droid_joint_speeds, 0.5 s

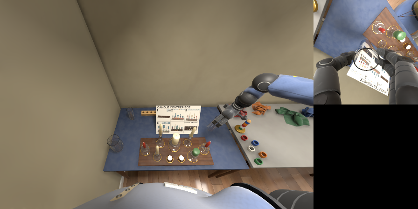R joints 98 79 -109 126 -71 -7 7, 558 -467 349, 12 9 -99, -62 79 0, 55, tips 0 -39 176, 15 38 178, -15 40 178. Torso joints 914. Base. Camera 134 -11 989, 68 0 -73, -1 -100 -1

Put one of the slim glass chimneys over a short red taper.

[-0.13, 0.20, 0.02, 0.37, 0.03, -0.18, 0.12, 0.73, 0.000, 0.000, 0.000, 0.000, 0.000, 0.000, 0.000, 0.000, 0.000, 0.000, 0.000, 0.000, 0.000]
